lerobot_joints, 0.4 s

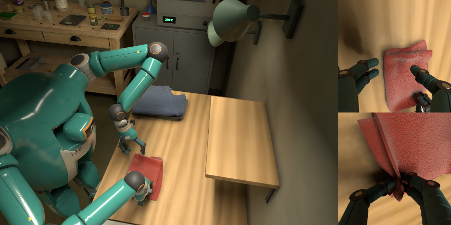R joints 63 37 -64 98 74 -70 -26, 417 -8 822, -2 36 -93, -6 93 36, 2, tips 0 -7 141, 12 12 145, -12 12 145. L joints 105 51 -116 144 -126 66 126, 292 147 873, 27 3 -96, 96 5 27, 61, tips 0 40 145, 12 -38 147, -12 -39 147. Torso joints 486. Base. Camera 682 -506 1783, -25 71 -66, 93 35 3
{"right_j1.pos": 62.8, "right_j2.pos": 37.5, "right_j3.pos": -63.9, "right_j4.pos": 98.2, "right_j5.pos": 74.4, "right_j6.pos": -70.0, "right_j7.pos": -25.9, "right_grip.pos": 2, "right_thumb_x.pos": 0.0, "right_thumb_y.pos": -7.1, "right_thumb_z.pos": 141.2, "right_index_x.pos": 11.5, "right_index_y.pos": 12.5, "right_index_z.pos": 145.0, "right_middle_x.pos": -11.5, "right_middle_y.pos": 11.9, "right_middle_z.pos": 144.9, "left_j1.pos": 104.6, "left_j2.pos": 51.5, "left_j3.pos": -115.7, "left_j4.pos": 144.0, "left_j5.pos": -125.9, "left_j6.pos": 66.0, "left_j7.pos": 125.7, "left_grip.pos": 48, "left_thumb_x.pos": 0.0, "left_thumb_y.pos": 39.6, "left_thumb_z.pos": 145.4, "left_index_x.pos": 11.5, "left_index_y.pos": -38.4, "left_index_z.pos": 146.5, "left_middle_x.pos": -11.5, "left_middle_y.pos": -38.6, "left_middle_z.pos": 146.7, "t1.pos": 486.3, "forward.pos": 0.0, "left.pos": 0.0, "turn_left.pos": 0.0}

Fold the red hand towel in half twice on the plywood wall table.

{"right_j1.pos": 62.8, "right_j2.pos": 37.3, "right_j3.pos": -64.2, "right_j4.pos": 98.1, "right_j5.pos": 74.0, "right_j6.pos": -70.0, "right_j7.pos": -25.7, "right_grip.pos": 0, "right_thumb_x.pos": 0.0, "right_thumb_y.pos": 11.0, "right_thumb_z.pos": 130.7, "right_index_x.pos": 11.5, "right_index_y.pos": -6.9, "right_index_z.pos": 136.2, "right_middle_x.pos": -11.5, "right_middle_y.pos": -8.2, "right_middle_z.pos": 135.7, "left_j1.pos": 111.1, "left_j2.pos": 54.6, "left_j3.pos": -119.1, "left_j4.pos": 141.2, "left_j5.pos": -118.7, "left_j6.pos": 57.2, "left_j7.pos": 107.0, "left_grip.pos": 49, "left_thumb_x.pos": 0.0, "left_thumb_y.pos": 39.9, "left_thumb_z.pos": 145.4, "left_index_x.pos": 11.5, "left_index_y.pos": -38.8, "left_index_z.pos": 146.5, "left_middle_x.pos": -11.5, "left_middle_y.pos": -39.2, "left_middle_z.pos": 146.7, "t1.pos": 485.5, "forward.pos": -0.2, "left.pos": 0.1, "turn_left.pos": 0.0}
